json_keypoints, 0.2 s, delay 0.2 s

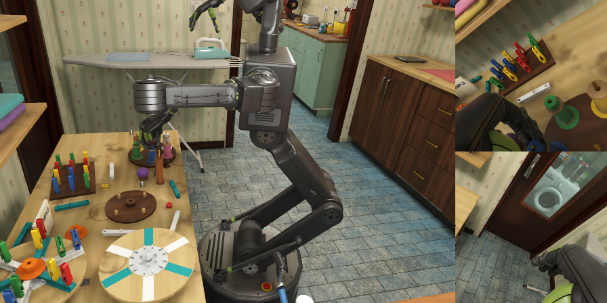R 287 -401 1206, 0 0 -100, 100 0 0, 96, tips 15 -12 123, 21 106 124, 4 106 125, -13 107 122, -28 104 102. L 414 101 865, 1 0 -100, -84 -55 0, 15, tips 15 -31 125, 23 -60 126, 6 -62 125, -10 -42 59, -21 -41 54. Base. Camera 99 1139 1437, 3 -87 -49, -100 -6 5
{"right": {"points": [287.1, -400.8, 1326.2, 229.0, -400.6, 1206.2, 345.0, -400.5, 1206.1], "thumb": [14.9, -12.1, 123.1], "index": [21.1, 105.7, 124.2], "middle": [3.9, 106.3, 125.3], "ring": [-12.5, 106.7, 121.6], "little": [-28.2, 104.4, 102.2]}, "left": {"points": [413.6, 101.2, 984.9, 399.7, 91.7, 864.9, 428.9, 110.7, 865.0], "thumb": [14.9, -31.1, 124.8], "index": [23.4, -59.8, 125.6], "middle": [6.1, -61.8, 125.3], "ring": [-9.7, -41.9, 59.5], "little": [-21.2, -40.6, 53.8]}, "base": [0.0, 0.0, 0.000]}

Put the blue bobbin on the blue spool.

{"right": {"points": [287.1, -401.0, 1326.0, 229.1, -400.9, 1206.1, 345.1, -400.9, 1206.0]}, "left": {"points": [413.8, 101.3, 984.4, 392.3, 86.9, 864.3, 436.6, 115.6, 864.5], "thumb": [14.8, -22.4, 124.8], "index": [23.3, -70.4, 125.5], "middle": [6.1, -69.9, 125.3], "ring": [-9.7, -40.9, 62.2], "little": [-22.2, -40.6, 55.1]}, "base": [0.1, 0.0, 0.000]}
